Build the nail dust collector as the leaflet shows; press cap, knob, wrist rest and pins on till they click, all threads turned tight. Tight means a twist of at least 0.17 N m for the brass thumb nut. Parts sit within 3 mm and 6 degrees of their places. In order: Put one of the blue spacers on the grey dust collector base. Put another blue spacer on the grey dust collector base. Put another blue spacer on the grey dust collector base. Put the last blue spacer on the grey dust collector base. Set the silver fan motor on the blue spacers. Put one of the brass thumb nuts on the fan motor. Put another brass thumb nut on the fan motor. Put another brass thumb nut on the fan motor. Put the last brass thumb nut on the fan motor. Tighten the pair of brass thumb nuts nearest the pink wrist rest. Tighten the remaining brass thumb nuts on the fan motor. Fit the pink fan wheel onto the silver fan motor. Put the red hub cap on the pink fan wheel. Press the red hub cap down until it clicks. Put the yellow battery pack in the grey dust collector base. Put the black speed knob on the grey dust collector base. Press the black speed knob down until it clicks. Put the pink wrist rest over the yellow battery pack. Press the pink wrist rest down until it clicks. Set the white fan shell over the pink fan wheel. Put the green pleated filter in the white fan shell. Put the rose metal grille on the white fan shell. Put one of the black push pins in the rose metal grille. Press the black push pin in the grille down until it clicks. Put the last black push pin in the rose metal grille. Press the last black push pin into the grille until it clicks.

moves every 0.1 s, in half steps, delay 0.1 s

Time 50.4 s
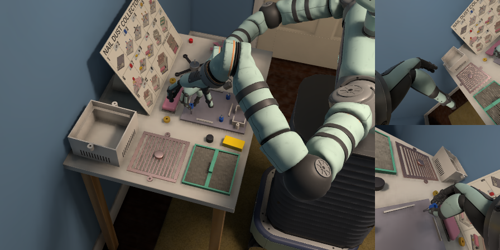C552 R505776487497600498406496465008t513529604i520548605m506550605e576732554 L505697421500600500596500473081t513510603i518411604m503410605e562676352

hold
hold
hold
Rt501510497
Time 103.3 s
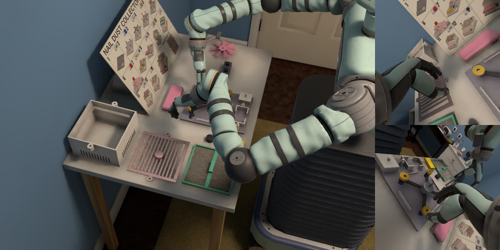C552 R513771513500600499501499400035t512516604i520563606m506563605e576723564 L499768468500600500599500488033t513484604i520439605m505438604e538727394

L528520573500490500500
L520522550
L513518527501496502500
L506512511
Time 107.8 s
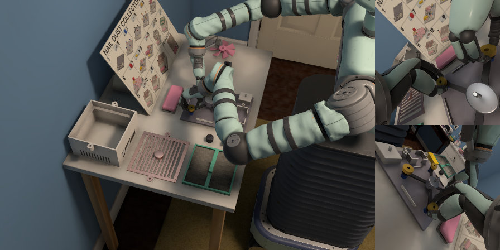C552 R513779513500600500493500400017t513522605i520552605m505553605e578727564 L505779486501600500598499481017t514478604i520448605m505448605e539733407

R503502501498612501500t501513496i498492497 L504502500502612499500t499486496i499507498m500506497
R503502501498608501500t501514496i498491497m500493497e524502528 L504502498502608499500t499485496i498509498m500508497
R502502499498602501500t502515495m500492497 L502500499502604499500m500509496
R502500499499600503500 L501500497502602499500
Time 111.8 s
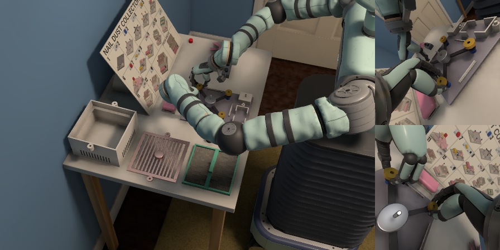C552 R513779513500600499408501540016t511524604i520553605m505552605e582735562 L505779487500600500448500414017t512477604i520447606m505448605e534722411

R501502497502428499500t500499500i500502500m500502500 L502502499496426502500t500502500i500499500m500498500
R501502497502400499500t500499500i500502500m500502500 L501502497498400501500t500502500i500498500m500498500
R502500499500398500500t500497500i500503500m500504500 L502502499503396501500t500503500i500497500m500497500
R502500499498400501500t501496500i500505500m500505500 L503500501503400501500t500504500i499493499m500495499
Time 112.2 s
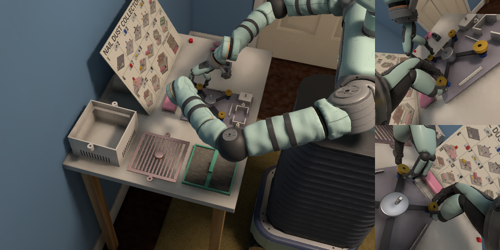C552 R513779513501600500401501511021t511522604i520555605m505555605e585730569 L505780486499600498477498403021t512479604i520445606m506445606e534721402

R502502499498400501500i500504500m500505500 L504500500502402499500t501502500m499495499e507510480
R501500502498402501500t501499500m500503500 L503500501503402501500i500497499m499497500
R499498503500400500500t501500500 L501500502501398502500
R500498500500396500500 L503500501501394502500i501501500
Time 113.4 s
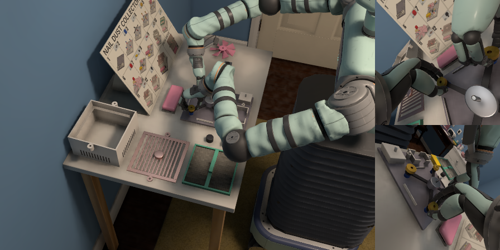C552 R513779513500600500507500400020t512522605i521554606m505556605e575723561 L505779486500600500600500495022t513480604i520445605m505445606e538732411

Rt501510498i499495498m500498499 Lt500494499i499502499m500502498
Rt501516496i498492497m500495497 Lt501487497i499504498m500505497
Rt501517495i498491497m499493497 Lt501483495i499507497m500507496
R502500499500506500500i498491497 L502500499500506500500t501485496m500507497
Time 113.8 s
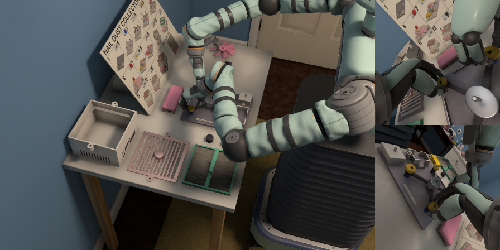C552 R513779513500600500507500400018t513523604i520553605m506555605e575723561 L505779486500600500600500495020t513479604i520447605m505447605e538732411

R502500499500544500500 L502500499500542500500t501491498i499506498m500506498
R500500500501586502500 L503500501500584500500i499505499
R501500502501604502500 L504500500501604502500t500490498
R501500502499606503500 L504502500502608499500t500488497i499506499m500507498e486450449
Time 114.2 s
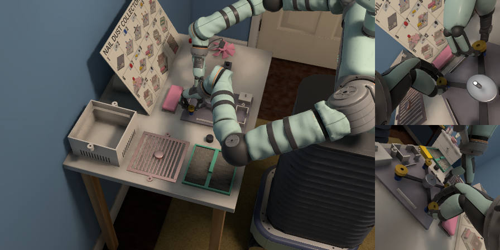C552 R513779513501600501474501403017t513524604i520553605m505554605e580723569 L505779487501600499593499464017t514477604i520448605m505447605e537729404

R503500501498602501500e523500526 L504502500501606497500t500487497i498508498m500509497
R503500501498600501500 L504502498502602499500
R501500502499602503500e508542486 L502502499502600499500
R501500502501602502500 L502500499500600500500t500488496m499510496
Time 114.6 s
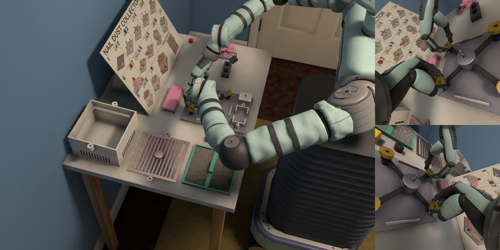C552 R513779513501600500414501449017t512525604i520553605m505555605e585723575 L506780487500600499539499408016t514476604i520448605m505446605e534719397

R501500502500604500500 L502500499502602499500
R501500502501608502500 L502502499502608499500
R501500502501590502500t500508498i499494499m500496499 L503500501502592499500t499493498i500504498m500505498
R501500502503550501500t500501500i500499500m500499500 L503500501502550499500t500499500i500501500m501500500
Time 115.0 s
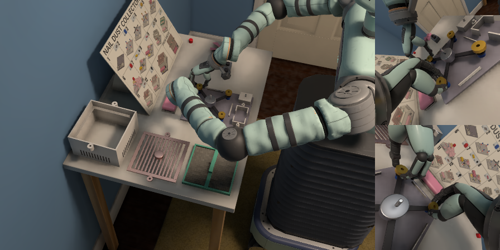C552 R513779513501600499401501515017t513524604i520553605m505554605e583733565 L506780486499600499474499403016t514476604i520447605m505447605e533721406

R503500501503496501500t500499500i500501500m500501500 L503500501500496500500t500501500i500499500m501499500
R502500499500436500500i500503500m500502500 L502500499498438501500t500501500i500498500m500498500
R502502499500402500500t500499500i500503500m500503500e518452567 L501502497498402501500t499502500i500498500m500498500
R503500501500394500500t500499500i500503500m500504500 L502502499500396500500t500502500i499497500m500498500
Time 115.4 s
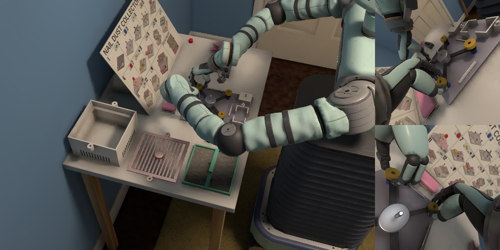C552 R513779513500600500406500535020t513522605i520554606m505555605e583734565 L506779487499600500455499411020t515478604i520446606m505445606e533721406

R503500501499396498500t499497500i500503500 L502502499502400499500t500504500i499496500m500496500
R503500501497400499500t500498500 L504502500502404499500t500502500e506506478
R501500502496404502500i500503500 L503500501503406501500t499501500i500497500
R498498501498402501500t500499500m500501500 L500500500501400502500
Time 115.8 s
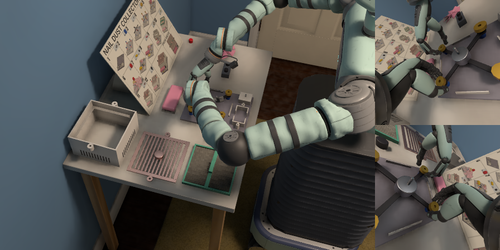C552 R513780513501600501413502451026t513520605i520558606m505559605e585723575 L506780486501600499538498407027t514481604i519441606m505441606e534718397

R500498500498396501500 L500500500501394502500i501499500
R499498498497390499500 L500500500499390503500
R501500497497388499500t500501500i500498500m501500500 L500500500498388501500i501501500m500501500
R503498496496416502500t500505500i500494500m501496500 L499500498499418503500t499496501i500506500m500506500
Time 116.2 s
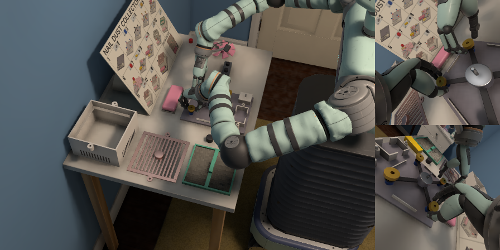C552 R513780513501600501462502407028t513519605i520560606m505560605e580722569 L506780486501600500588499452028t513481604i520440606m505440606e536727403

Ri500494500
Rt500505500i500493500m500495500 L504502498498494501500t499496500i500506499m500506499
R503500501502502499500t500499500i500493500m500495500 Lt500501500i500506500m500506500
Ri500498499m500495500 Li500506500m500506500
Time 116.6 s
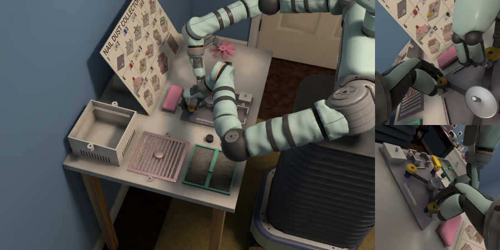C552 R513779513500600499509499400021t513522605i520555606m506556605e575723561 L505779486500600500600500496021t513479605i520445606m505446606e538731410

Rt501505499i499496499m500499500 Lt500495499i499502499m500501499
Rt501512497i498494498m500497498 L504502500t501488497i499504498m500503497
R503502501501530502500t501517495i498491497m499494497 L505502502499530498500t501482495i498506497m500505496
R501504502503574501500t501517495i498490497m499493497 L503502501499574498500t502483495i499508497m500507497
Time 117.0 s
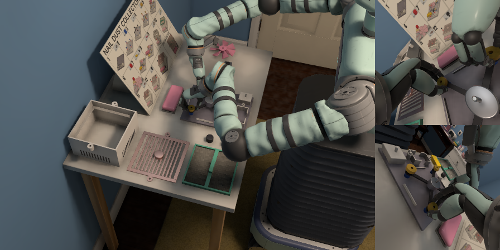C552 R513779513500600500509500400019t513522605i521553606m506554606e575723561 L505779486500600500600500496019t513479605i520447606m505448606e538731411

R501504502502600499500i498489496 L504502500500600500500i499509497m500508497
R501504502500606500500t502515496 L504502500500608500500
R503504501498604501500 L503502501499606498500t502486496
R504504500498600501500e519514515 L504502500501604497500i498510497
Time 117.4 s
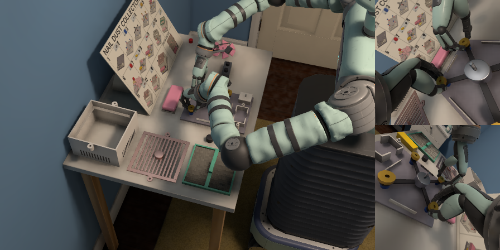C552 R513779513501600502445502416016t512524604i521553606m505553605e582720573 L505780486500600499576499435016t512475604i521446605m505447605e536725399

R503504501499600503500 L504502500502600499500
R501502502499600503500 L504500500502598499500
R501502502501600502500 L504500498502598499500
R500502500501604502500 L503502501502602499500
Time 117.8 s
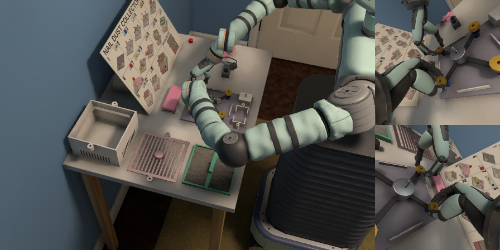C552 R513779513501600500403501476016t512524604i521553605m505553605e585726573 L505780486499600499510499401016t512475604i520446605m505447605e533718398

R502502499501600502500t501511497i498492498m500496499 L504502500500602500500t502489497i499507498m499506498
R503502501503566501500t500504499i499498499m500499499 L504500500500568500500t500496499i500502499m500502499
R503502501503518501500t500499500i500501500m500501500 L504500500500520500500t500501500i500499500m500499500
R503502501502460499500i500502500m500502500 L504500498498460501500i500498500m501498500
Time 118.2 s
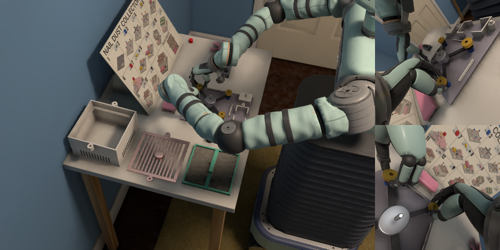C552 R513779513500600499409500541017t512523604i521553606m505553605e582734562 L505780487499600500447500415017t513476604i520446605m505447605e533722411

R503502501500414500500t500499500i500502500m500502500 L502502499498412501500t500501500i500498500m500498500
R502500499500400500500t500498500i500502500m500503500 L502502499500398500500t500502500i500497500m500498500
R502500499500402500500t500496500i500506500m500505500 L503500501502402499500t500504500i500496500m500496500
R500502500498404501500 L503502501502406499500t500503500
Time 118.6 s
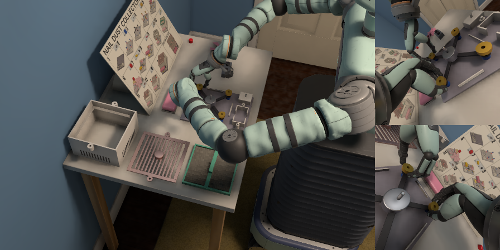C552 R513780513501600500400501502021t512522605i521555606m505556605e585729571 L505780486499600498485498401021t512478604i520444605m506444605e533719400

R500502500498406501500t500498500 L504502500500406500500m500497500e508514489
R500498500498404501500i499501500 L503500501501404502500
R500498500498400501500 L500498500502398504500
R500498500497396499500m501500501 L500500500501392502500t501501500
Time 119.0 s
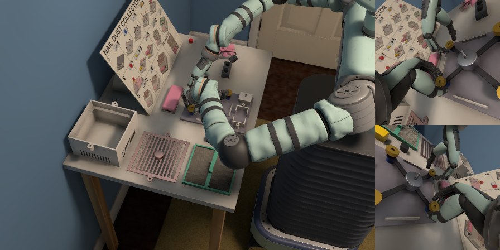C552 R513780513501600501430501429029t512518605i520561606m505560605e584721575 L506780486501600498561498421028t512481604i520440605m505440605e535721397

R500498500497392499500 L500500500500390500500
R501498497498400501500t500504500i500496500m501497500 L502500499499400503500t501496500i500503500m500504500
R503500496498442501500t500505500i500494500m500494500 L504502498499442503500t500495500i500505500m500505500
Rt500505500i500494500 Lm500505500
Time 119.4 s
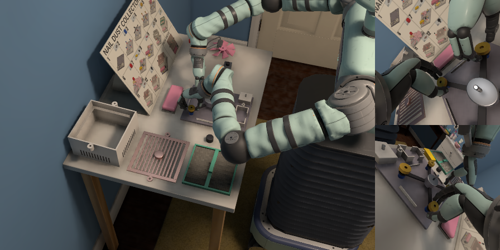C552 R513780513500600500491500400029t512518605i520560606m505560606e576723563 L505779486501600500598499479029t513481604i520440605m505440605e537730409

Rt500505500i500494500m500495500 Lt500501500i500505500m500505500
Rt501500500i500494500m500494500 Li500505500m500505500
Ri500499500m500497500 Lt500499500i500501500m500501500
Rt501507498i500496498m500497498 L503502501t500492498i499503499m500503498
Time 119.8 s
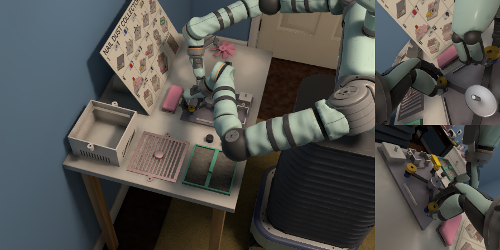C552 R513779513500600500508500400019t512522605i520554606m506554606e575723561 L505779486500600500600500496021t513479604i521445606m505446606e538731410

R503500501502512499500t501515496i499494497m500495497 L503502501500512500500t501485497i498505498m500506497
R503500501502552499500t502519494i499491497m499493496 L503502501500552500500t501483495i498507497m499508496
R501500502503590501500 L503500501500590500500t501485496e485462440
R503500501501604502500 L502500499500604500500t501485495i499507498m499508497
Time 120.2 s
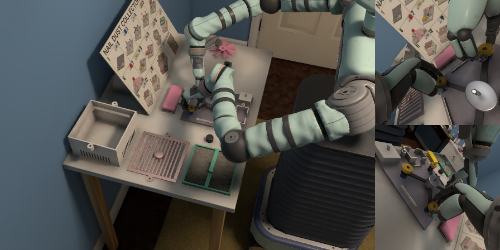C552 R513780513501600501490501400017t511523604i520553605m506553605e577723565 L505780487500600500598500478017t513477604i520447605m505446605e537730407

R504500500498604501500t503515495i498490497 L504500498500606500500m500508497
R504500498498598501500t503515496e517490523 L504500498501604497500t500485496
R504500498498596501500e515526503 L502500499501600497500t499486496i499508498
R504500498499596503500 L499500498502596499500
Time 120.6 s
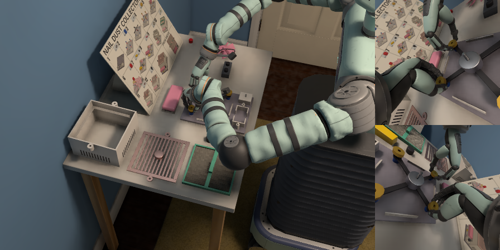C552 R513780513502600501424502435016t512524604i521553605m505553605e583719575 L506780486500600498554498416016t514475604i520446605m504446605e534720397

R502500499499596503500 L499500498503594501500
R502500499501598502500 L500500500503598501500
R501500497501604502500 L500500500502606499500
R501500497501590502500t502509498i499494499m500496499 L502500499502590499500t498492498i500504499m500505499
